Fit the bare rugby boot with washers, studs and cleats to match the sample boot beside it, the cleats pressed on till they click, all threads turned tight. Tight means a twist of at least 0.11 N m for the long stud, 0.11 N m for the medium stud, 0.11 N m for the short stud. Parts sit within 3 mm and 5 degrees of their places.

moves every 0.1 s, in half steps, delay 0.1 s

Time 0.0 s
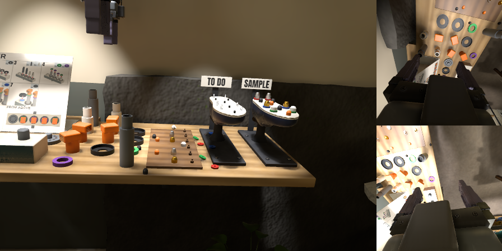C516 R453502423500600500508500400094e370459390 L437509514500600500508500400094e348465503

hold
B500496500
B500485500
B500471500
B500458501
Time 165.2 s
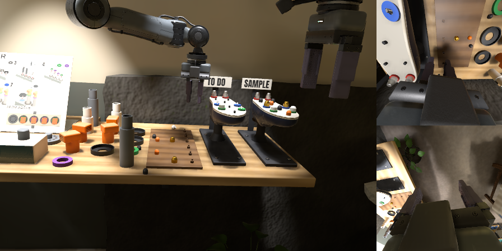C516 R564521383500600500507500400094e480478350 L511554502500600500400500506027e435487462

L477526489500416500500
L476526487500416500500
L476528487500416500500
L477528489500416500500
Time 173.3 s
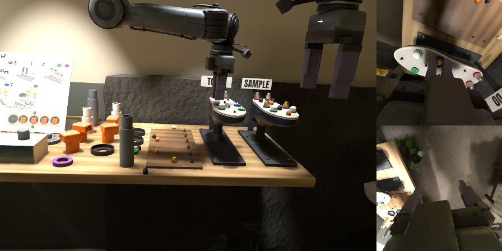C516 R564521383500600500507500400094e480478350 L529545479500600500476500597016e449486465

L500510500
L500510500
L500510500
L500510500
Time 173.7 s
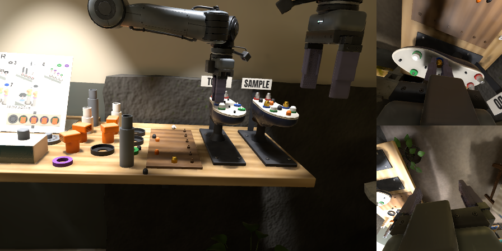C516 R564521383500600500507500400094e480478350 L529547479500600500476500597016e449486462

L500500500
hold
hold
hold
hold
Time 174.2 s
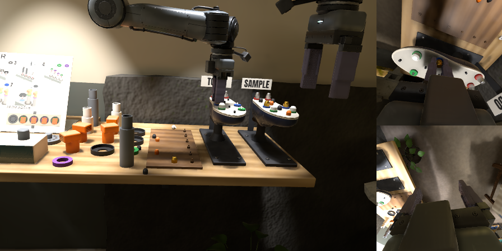C516 R564521383500600500507500400094e480478350 L529547479500600500476500597016e450486462

hold
L500500500500534500500
L500500500500570500500
L500500500500590500500
L500500500500600500500
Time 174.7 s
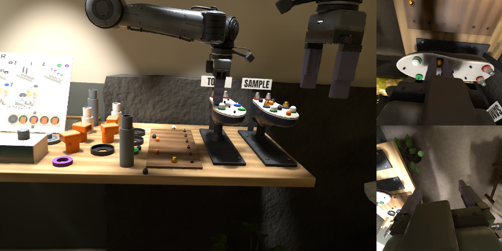C516 R564521383500600500507500400094e480478350 L529547479500600500511500599016e448486462

L500500500500604500500
L500500500500606500500
L500500500500606500500
L500500500500606500500
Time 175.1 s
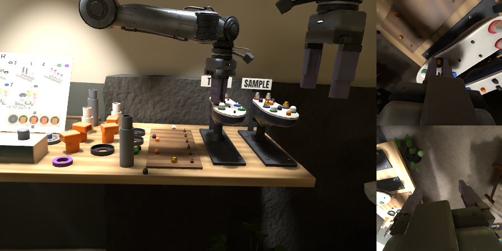C516 R564521383500600500507500400094e480478350 L529547479500600500580500560016e444486462

L500500500500606500500
L499500499500606500500
L499500499500604500500
L499500499500604500500
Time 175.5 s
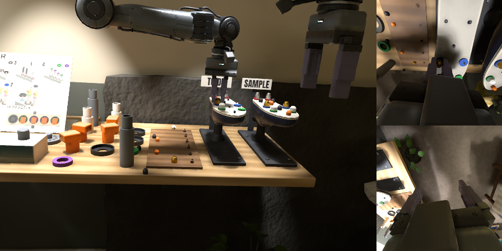C516 R564521383500600500507500400094e480478350 L529547479500600500599500483016e441487461

L499500499500606500500
L499500499500606500500
L499500499500606500500
L499500499500606500500
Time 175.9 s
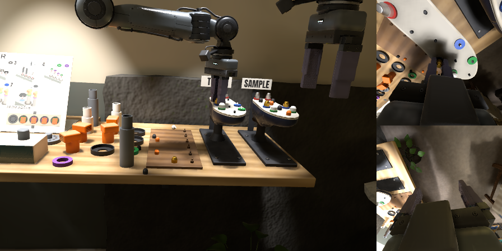C516 R564521383500600500507500400094e480478350 L529547479501600500555500417016e440487461

L499502499500606500500
L499502499500604500500
L497502500500606500500
L497502500501606501500
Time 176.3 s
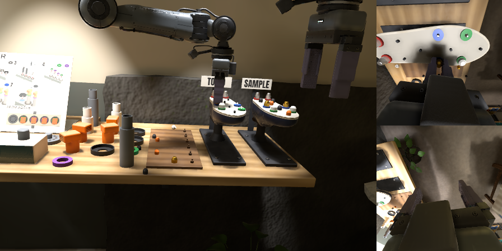C516 R564521383500600500507500400094e480478350 L529547479501600500477500403016e442487461

L497502500501606501500
L497502500500606500500e527496510
L497502500500606500500
L499502501501604501500
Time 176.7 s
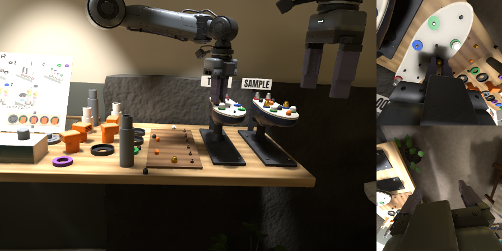C516 R564521383500600500507500400094e480478350 L529547479501600499413500451016e446486462

L499502501501604501500
L499502501500606500500e508498509
L499502501500606500500e496502501
L499502501500606500500e499502501
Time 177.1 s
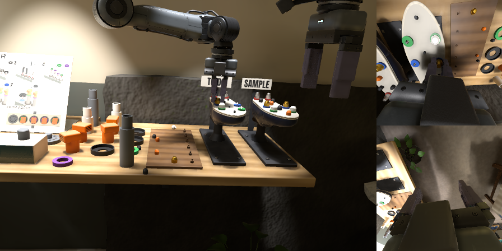C516 R564521383500600500507500400094e480478350 L529547479500600499405500530016e451485464

L499502501501606499500e499500504
L500502500501604499500e497500503
L500502500500594500500e499500504
L500502500500578500510e499498504
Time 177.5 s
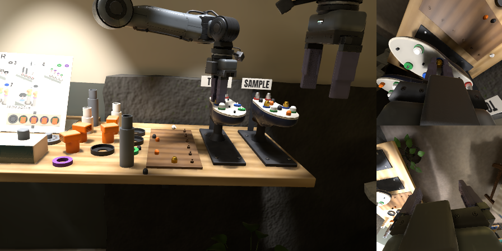C516 R564521383500600500507500400094e480479350 L529547479500600500455500589016e451486464

L500502500500546500507
hold
hold
L500500500500494500500
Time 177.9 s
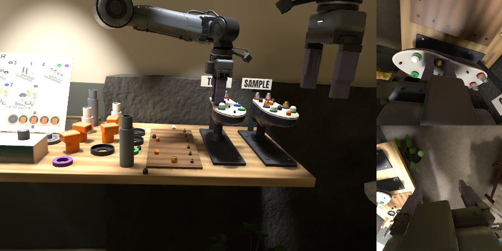C516 R564521383500600500507500400094e480478350 L529548479500600500483500598025e451485464

L500498500500466500500
L500498500500434500500
L500500500500412500500
L500500500500400500500
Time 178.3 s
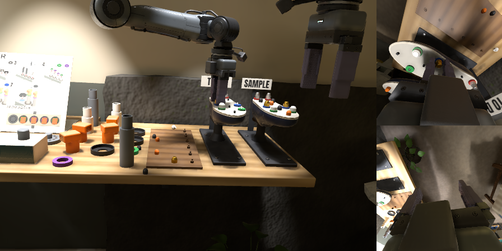C516 R564521383500600500507500400094e480478350 L529547479499600500450500587023e449486463

L500500500500396500500
L500500500500394500500
L501500499500396500500
L501500499503396500500
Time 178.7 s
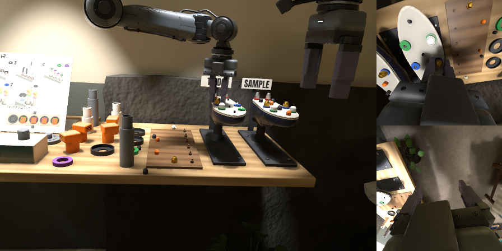C516 R564521383500600500507500400094e480478350 L529547479500600499403500523023e445486461

L500500500501396501500
L499500501500396500500
L500500500500396500500
L500500500500396500500
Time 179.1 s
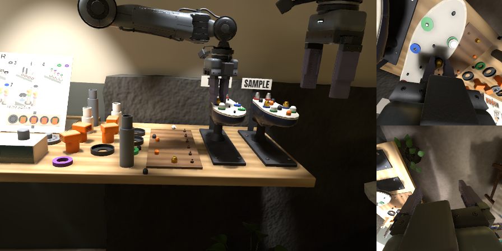C516 R564521383500600500507500400094e480478350 L529547479500600499416500446023e442487460

L500500500500396500500
L500500500500396500500
L501500501501394501500
L501500501501394501500
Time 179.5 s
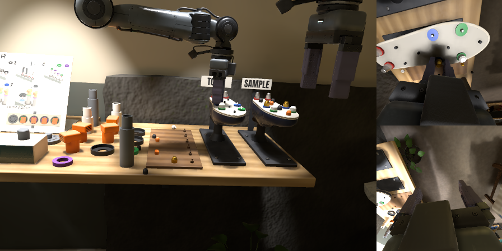C516 R564521383500600500507500400094e480478350 L529548479500600499481499402023e440487460

L500500500500396500500
L499500499500396500500
L500500500500396500500
L501500501500396500500
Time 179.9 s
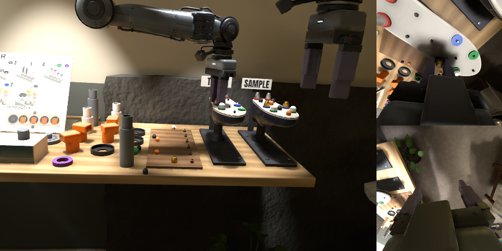C516 R564521383500600500507500400094e480478350 L529547479500600500558500419023e441487461

L500500500500396500500
L500500500501396501500
L500500500501396501500e528498506
L500500500500396500500
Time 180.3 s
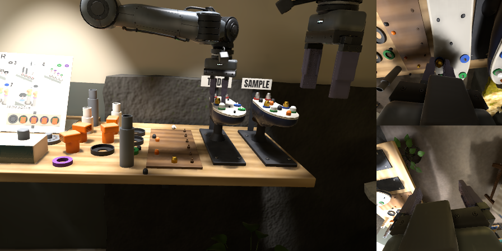C516 R564521383500600500507500400094e480478350 L529548479500600500599500486023e445486462

L500500500500396500500
L500500500500396500500
L500500500500394500500e513498501
L499500499499396501500e501500504
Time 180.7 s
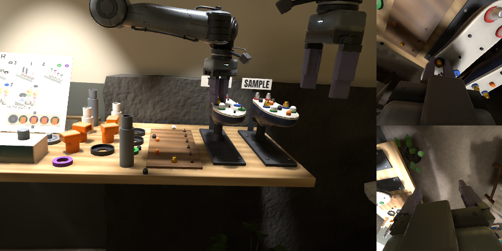C516 R564521383500600500507500400094e480478350 L529547479500600500578500562023e451485461

L499500501500396500500e501500504
L501500501500398500500e499500501
L500500500500406500500e499500501
L499500501501422501500e500498500
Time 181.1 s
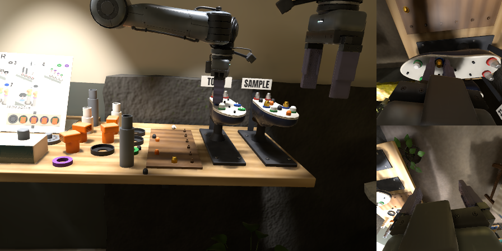C516 R564521383500600500507500400094e480479350 L529547479500600500520500598023e451486461

L500500500500454500500
hold
L501500499500498500500
L500500500500500500485
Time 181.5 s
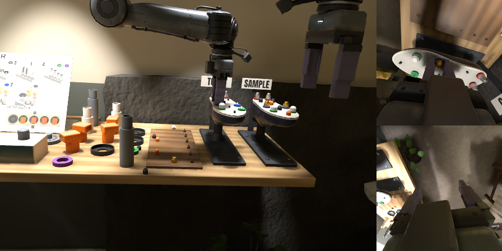C516 R564521383500600500507500400094e480478350 L529548479500600500482500598023e451485461

hold
hold
hold
hold
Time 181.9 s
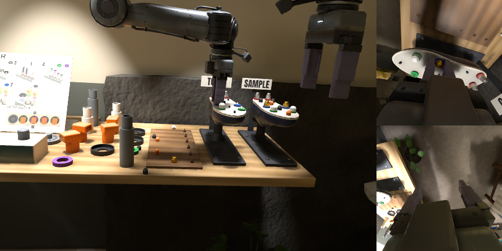C516 R564521383500600500507500400094e480478350 L529548479500600500482500598021e451485461

hold
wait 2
L500500500500534500500
L500500500500570500500
L500500500500590500500
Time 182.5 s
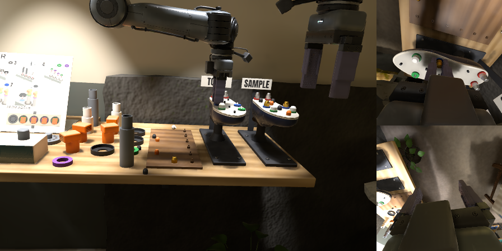C516 R564521383500600500507500400094e480478350 L529548479500600500493500600016e450485461

L500500500500600500500
L500500500500604500500
L500500500500604500500
L500500500500606500500
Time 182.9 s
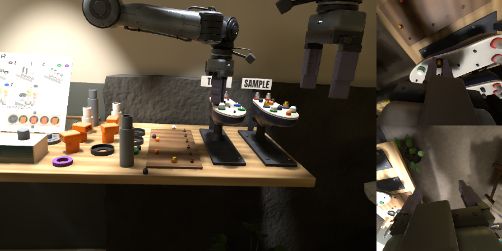C516 R564521383500600500507500400094e480478350 L529548479500600500562500579016e446486461

L500500500500606500500
L499500499500604500500
L499500499500604500500
L499500499500604500500
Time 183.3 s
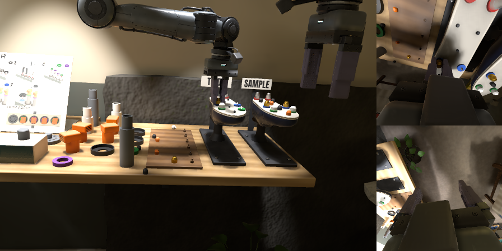C516 R564521383500600500507500400094e480478350 L529548479500600500600500509016e442486461

L499500499500604500500
L499500499500604500500
L499500499500606500500
L499500499500604500500
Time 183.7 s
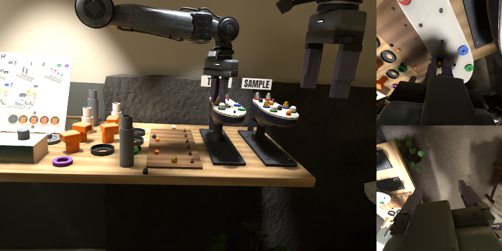C516 R564521383500600500507500400094e480478350 L529548479500600500575500434016e441486461

L499500499500604500500
L497500500500604500500
L497500500500604500500
L497500500500604500500
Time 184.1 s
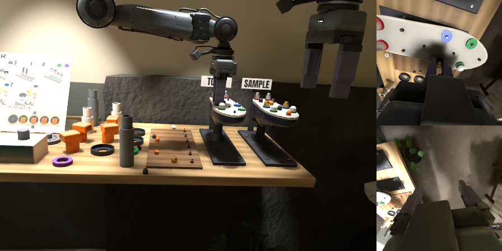C516 R564521383500600500507500400094e480478350 L529548479501600500504500400016e441486461

L497502500500606500500
L497502500500606500500
L497502500501604501500
L497502500501604501500
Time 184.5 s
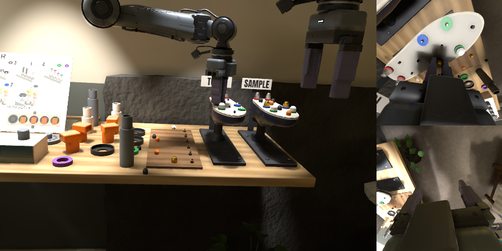C516 R564521383500600500507500400094e480478350 L529548479501600499430500429016e444486461

L499502501500604500500
L499502501500604500500e528498517
L499502501500604500500
L499502501501606499500e511498511
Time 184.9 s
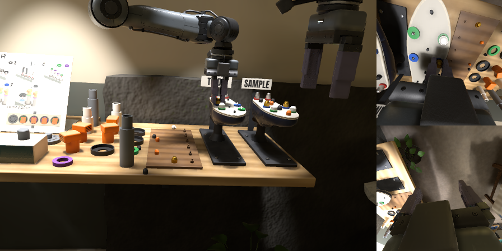C516 R564521383500600500507500400094e480478350 L529548479500600499400500491016e449486463

L499502501501604499500e499500507
L499502501500604500500e499500504
L499502501500604500500e497500503
L500502500500594500500e497500503
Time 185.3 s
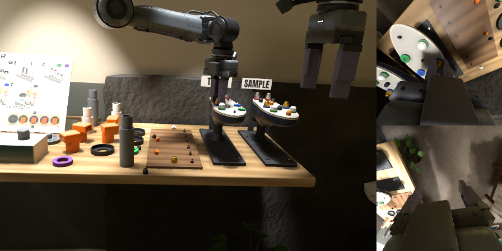C516 R564521383500600500507500400094e480478350 L529548479500600500432500573016e451485464

L500502500500578500510e499500504
L500502500500546500507
hold
hold
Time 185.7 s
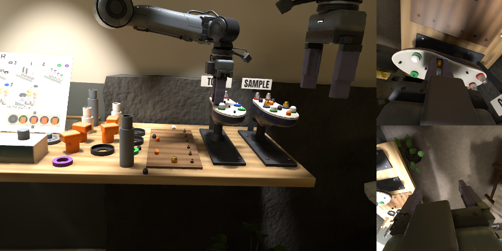C516 R564521383500600500507500400094e480478350 L529548479499600500483500598016e451485465

L501500501500494500500
L501498501500466500500
L500498500500432500500
L499500499500410500500
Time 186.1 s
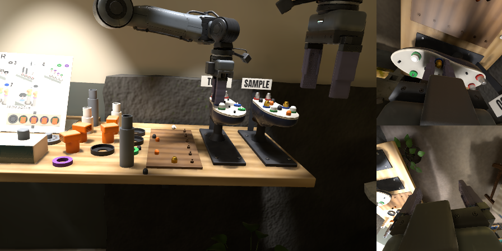C516 R564521383500600500507500400094e480478350 L529548479499600500472500596023e450485464

L500500497500400500500
L501500499501396499500
L500500500501396499500
L499500501500396500500
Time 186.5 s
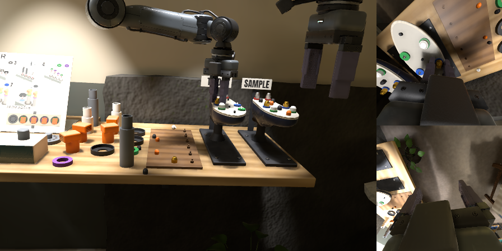C516 R564521383500600500507500400094e480478350 L529548479500600499415500552023e446486462

L500500500500396500500
L500500500500396500500
L501500501500396500500
L500500500500396500500
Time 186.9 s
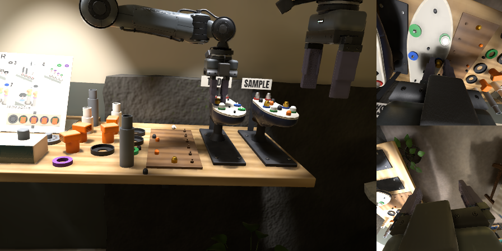C516 R564521383500600500507500400094e480478350 L529548479500600499403500474023e442486460

L500500500501396501500
L500500500501396501500
L501498501500394500500
L500500500500396500500
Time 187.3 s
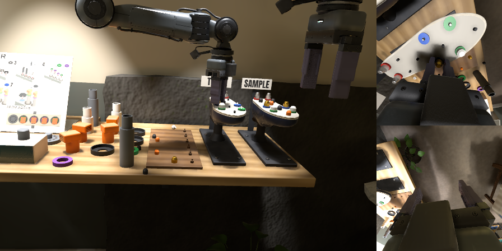C516 R564521383500600500507500400094e480478350 L529548479500600500452500412023e440487461

L500500500500396500500
L500500500500396500500
L500500500500396500500
L500500500500396500500
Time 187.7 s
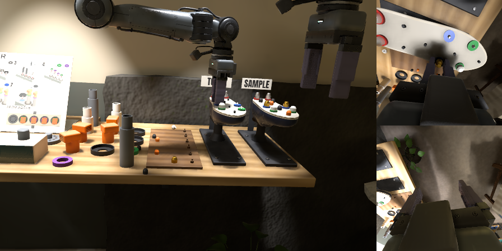C516 R564521383500600500507500400094e480478350 L529548479500600500531500405023e441487461

L500500500500396500500
L500500500500396500500
L500498500500396500500
L500498500501396501500
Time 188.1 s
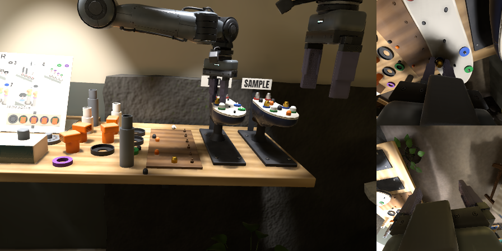C516 R564521383500600500507500400094e480478350 L529548479501600500590499457023e443486461

L501500501501394501500e533496504
L501500501500394500500
L501500499500396500500
L499500499500396500500e514500503
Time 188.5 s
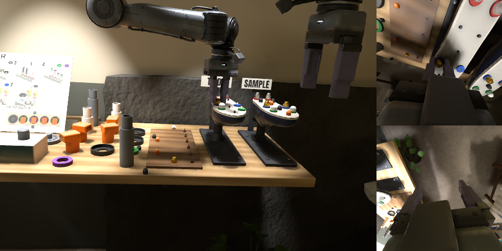C516 R564521383500600500507500400094e480478350 L529548479500600500593500536023e449486461

L499500499500396500500e501502504
L499500501500396500500e499500504
L501500501500398500500e501498501
L500500500500406500500e500498500
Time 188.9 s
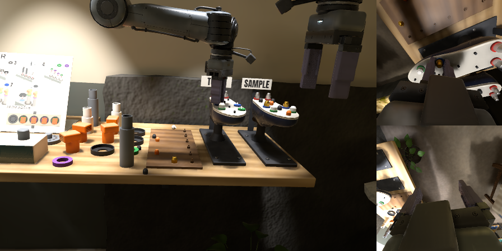C516 R564521383500600500507500400094e480479350 L529548479500600500539500592023e451486461

L500500500500422500500e499500501
L500500500500454500500
hold
hold
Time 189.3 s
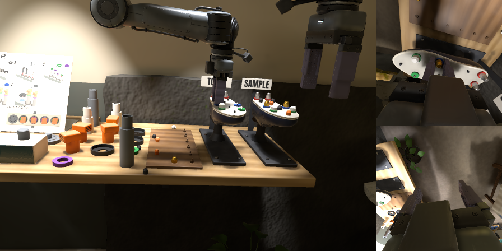C516 R564521383500600500507500400094e480478350 L529548479500600500483500599023e451485462

L500500500500500500485
hold
hold
hold
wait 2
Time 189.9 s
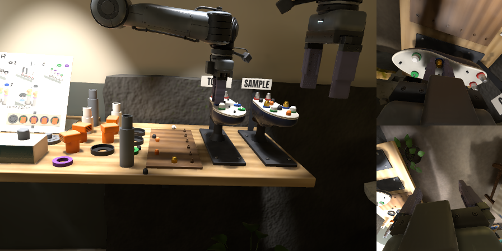C516 R564521383500600500507500400094e480478350 L529548479500600500482500598017e452485461

hold
hold
L500500500500534500500
L500500500500568500500
L500500500500588500500
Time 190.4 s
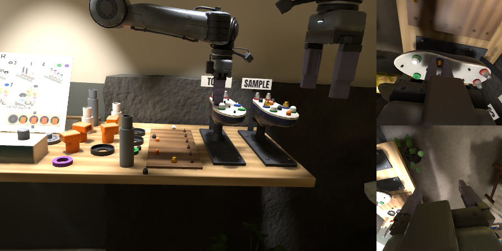C516 R564521383500600500507500400094e480478350 L529548479500600500500500600016e451486462

L500500500500598500500
L500500500500602500500
L500500500500604500500
L500500500500602500500
